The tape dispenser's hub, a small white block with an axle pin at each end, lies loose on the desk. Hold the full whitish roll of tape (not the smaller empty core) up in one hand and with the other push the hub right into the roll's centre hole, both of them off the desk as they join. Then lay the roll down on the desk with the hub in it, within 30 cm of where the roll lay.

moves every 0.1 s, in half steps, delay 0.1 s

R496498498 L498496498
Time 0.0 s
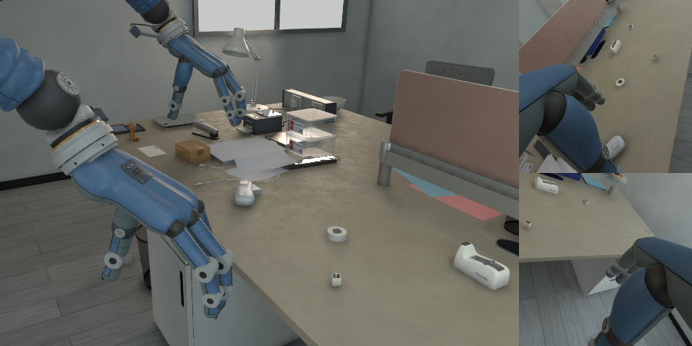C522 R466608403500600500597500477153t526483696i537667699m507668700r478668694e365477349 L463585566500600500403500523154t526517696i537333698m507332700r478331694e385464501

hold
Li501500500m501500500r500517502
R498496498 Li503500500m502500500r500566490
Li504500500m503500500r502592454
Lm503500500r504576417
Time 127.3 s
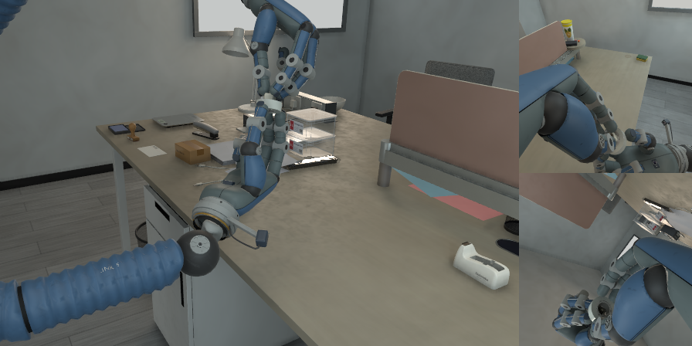C522 R506564482516409538538541583043t526540698i542608700m511610699r482566600e379612383 L508549489478588458408495538004t527442698i541413700m511411700r482435600e398478487

hold
L496508492
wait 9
Lt498495498r500500501
hold
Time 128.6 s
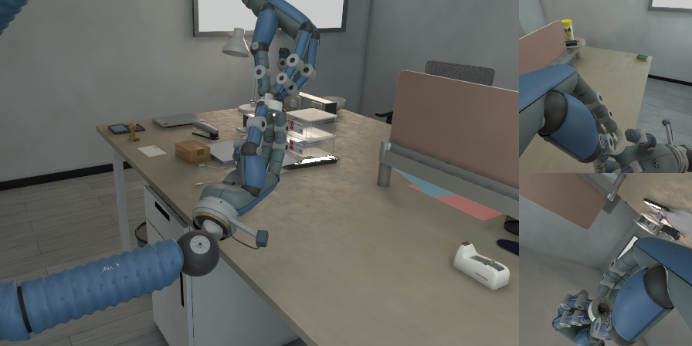C522 R506564482517409538538541583043t526540698i542608700m511610699r482566601e379612383 L509549489478588458408495538004t526442698i541413700m511411700r482435600e398478488

hold
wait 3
L494502494500500496500
L492498496502498494500
L490494498502498492500
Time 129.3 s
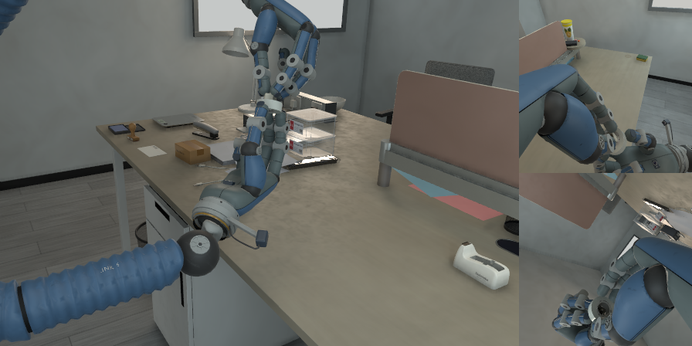C522 R506564482517409538538541583043t526540698i542608700m511610699r482566601e379612383 L509549489478588458408495538005t526442697i541413700m511411699r482435601e398478487

L488492499504496490500
L488492501504496490500
L490490498504496490500
L492492498
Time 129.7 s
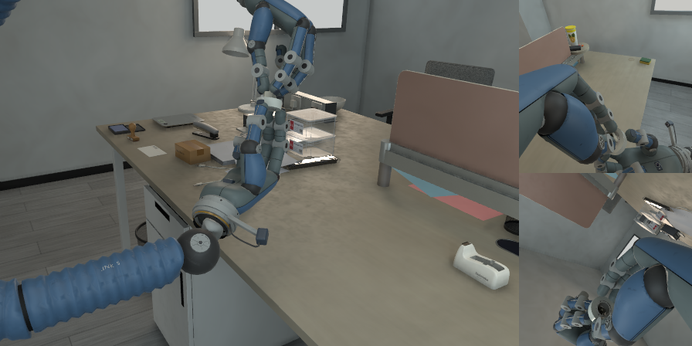C522 R505563482516409538538541583043t526540698i542608700m511610700r482566601e380612383 L508547489484590459407500536004t526442697i541413700m511411700r482435601e395475485

L494494498
L496496498502500498500
hold
Lt499496499
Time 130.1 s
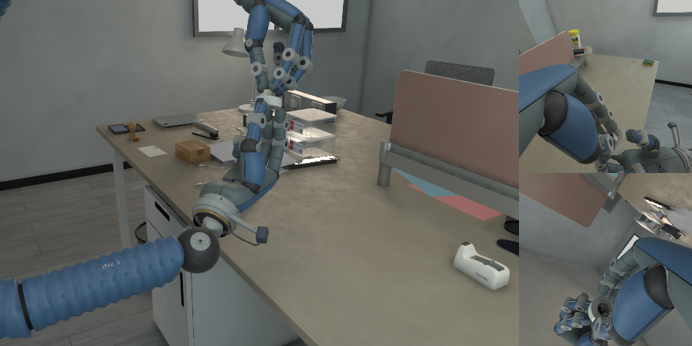C522 R505562482516409538538541583043t526540698i542608700m511610700r482566601e380611383 L507546489487591460406502535004t526442697i541413700m511410700r482435601e393474483

hold
hold
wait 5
Rt500504500i500499500
Rt500501500m500499500
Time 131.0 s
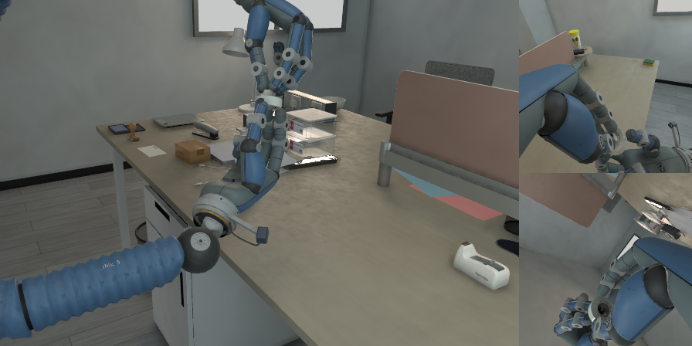C522 R505562482516409538538541583043t526540698i542608700m511610700r482566601e380611383 L507546489487591460406502535004t526441697i541413700m511410700r482435601e393474483

Rt500499500i500501500m500501500 Lt501496499i500502499
Rt500498500i500502500m500502500
hold
Lt501494498i499502499m500504498r500500499
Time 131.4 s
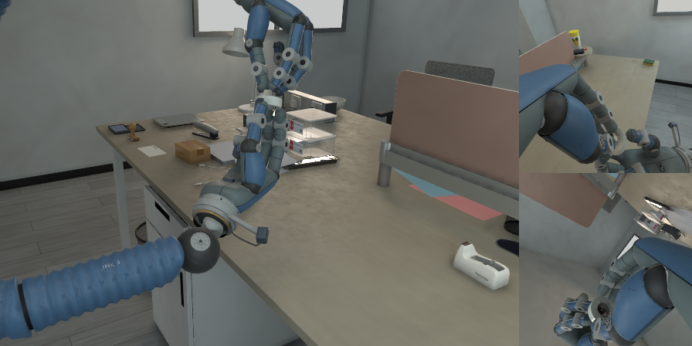C522 R505562482516409538538541583046t526539698i542610700m511612700r482566601e380611383 L507546489487591460406502535003t526441697i542414699m511410700r482435601e393474483

Lt501494498r500500498
Lt501494499m500504498r500499496
Li500501500r500499496
Rt500501499 Lt500497499r500499496
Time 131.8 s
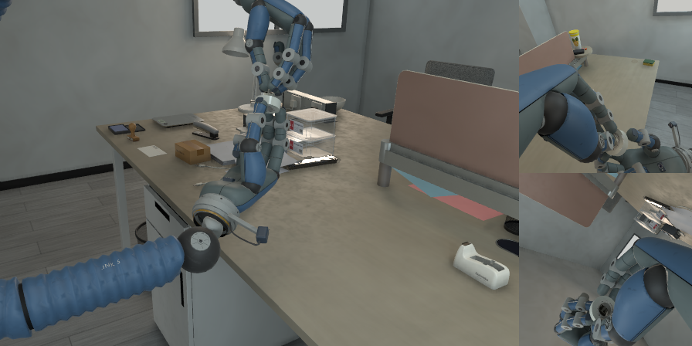C522 R505562482516409538538541583048t526538698i542611700m511612700r482566601e380611383 L508547489487591460406502535000t527436696i541415698m511413698r482434599e393474483

Lt500496498i500502499m500502499r500499496
Rm500499500 Lt500497499r500499496
Lt500496499i500502499r500499496
Rt501501500 Lr500498497
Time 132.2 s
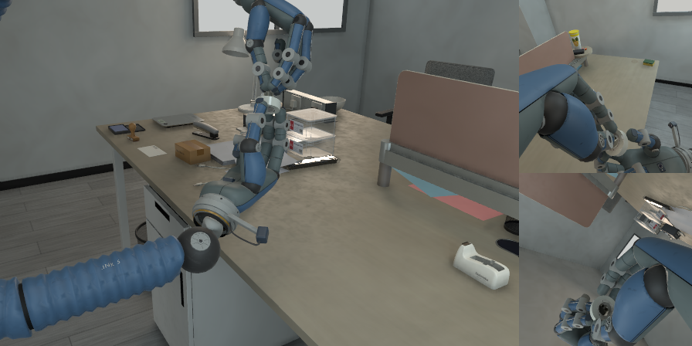C522 R505562482516409538538541583047t526538697i542611700m511613700r482566601e380611383 L507547489487591460406502535000t527434695i541416698m511415698r482433593e393474483

hold
hold
L496494500i499502500
L496492502t500502501i500497501m500497501r500501502
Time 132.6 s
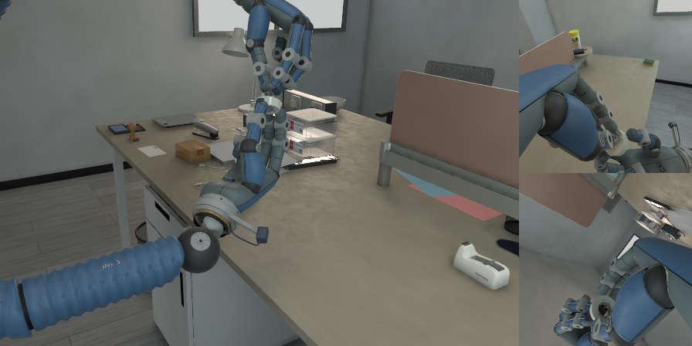C522 R505562482516409538538541583047t527538698i542611700m511612700r482566601e380611383 L507547489487591460406502535000t527434695i541416698m511415698r482431590e393474483

Rt500501501 L498490504t499518503i502485502m500489501r500502507
L498490504t499531502i502467503m500472502r500506512
Rm500499499 L498490502t500530502i499478501m500477501r500503512
Rt499501500 L496490500t500519500i499484499m500480501r500501509
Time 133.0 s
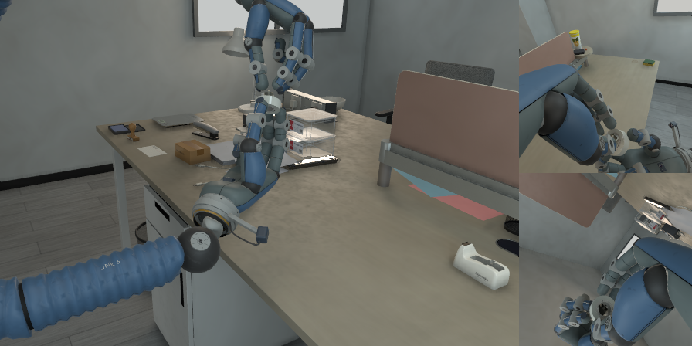C522 R505562482516409538538541583047t527538698i542611700m511612700r482566601e380611383 L508546490487591460406502535025t526451698i543399701m511401699r482434598e393474483

L496492500t500507500i499493499
Rt499501499m500499500 L496494500498502498500
L496496502496504496500
L494500502492508494500
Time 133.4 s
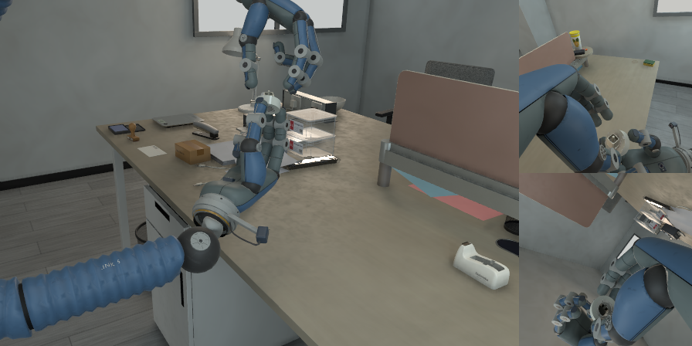C522 R505562482516409538538541583047t526538698i542611700m511612699r482566601e380611383 L508545490487591460406502535061t526469698i541382700m511382700r482435607e393474484

Rm500498500 L494502504488512493500
Rt500501500 L492504504484514491500
L492506504481518489500e529510569
L492506506479518487500e532514573
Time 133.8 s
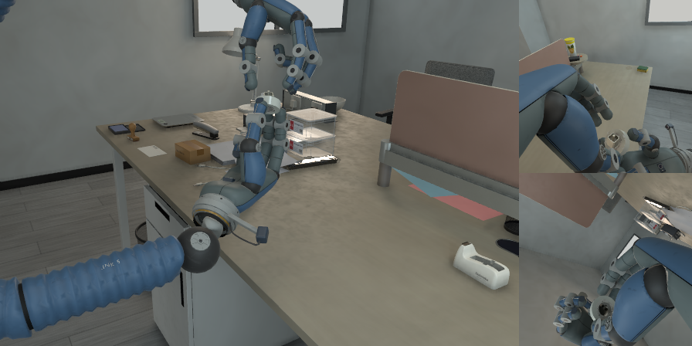C522 R505562482516409538538541583047t526538698i542611700m511612700r482566601e380611383 L507546491488589455409508540061t526469698i541382700m511381700r482435607e394473489

L492506504479518487500
L494506504479516487500
Rt501501500 L494506502483514489500
L494502502488512493500
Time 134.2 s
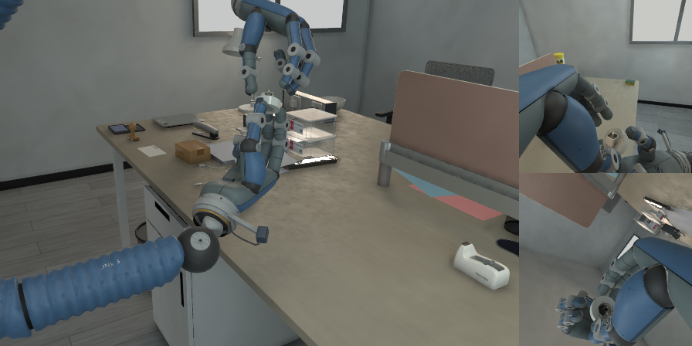C522 R505562482516409538538541583047t526538698i542611700m511612700r482566601e380611383 L507547492490584447415520548061t526469698i541382700m511381700r482435607e396473499

Rt501502500 L494500500492508496500
Rm500499500 L496498498496504498500
L496498498
hold
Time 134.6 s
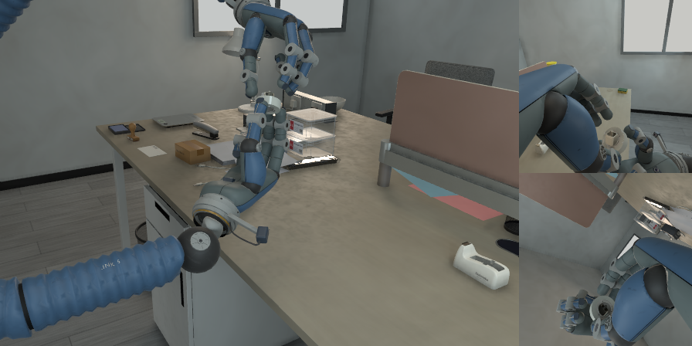C522 R505562482516409538538541583047t527538698i542611700m511612700r482566601e380611383 L506548492490581442418526551061t526469698i541382700m511381700r482435607e398475504

hold
L496496498
Rt499501499 L496498496
Rm500499499 L496502492
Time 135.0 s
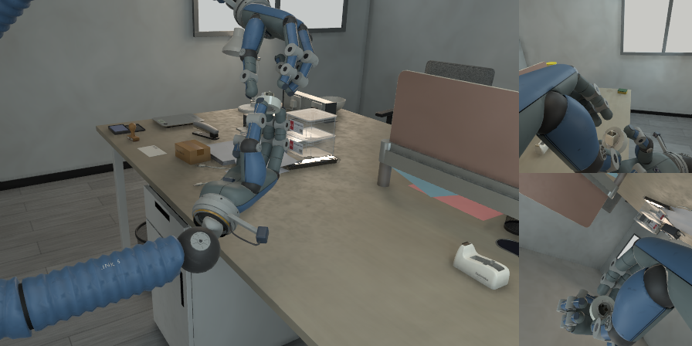C522 R505562482516409538538541583047t527538698i542611700m511612700r482566601e380611383 L506548492490581442418526551061t526469698i541382700m511381700r482435607e398475504

L495510488
L495516482498500500500
L493522480
L493522478498500502500
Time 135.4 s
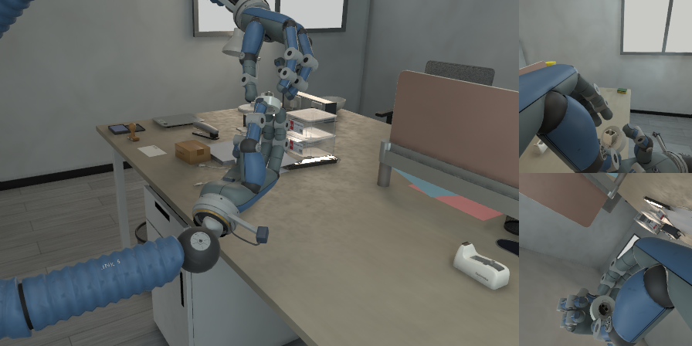C522 R505562482516409538538541583047t526538697i542611700m511612699r482566601e380611383 L506550490490581442418526551061t526469698i541382700m511381700r482435607e399475503

Rt500501500 L493522480t500498500i500502500m500502500
L495518482
L495514486
Rm500499500 L496508490500502500500
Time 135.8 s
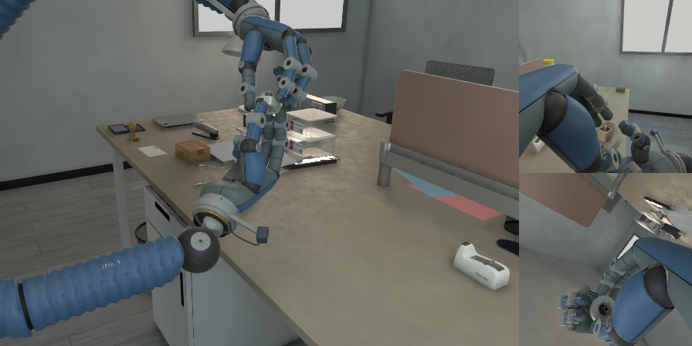C522 R505562482516409538538541583047t526538697i542611700m511612699r482566601e380611383 L506554487489580441418526551058t526467698i541383700m511383700r482435607e399476502

Rt500502501
L496498496
hold
hold
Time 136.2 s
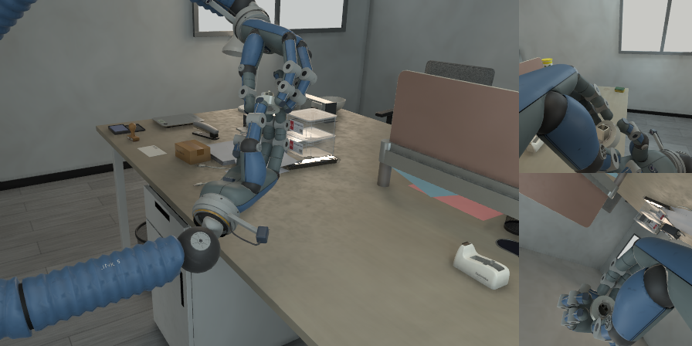C522 R505562482516409538538541583047t526539699i542611700m511612700r482566601e380611383 L506555486488580441418526552058t526467698i541383700m511383700r482435607e400476502

Lt500498500i500503500m500503500
Rt500501499 Lt500495500i500506500m500506500
Lt500495500i500506500m500506500
Lt500495500i500506500m500506500
Lt500500499i500502500m500501500
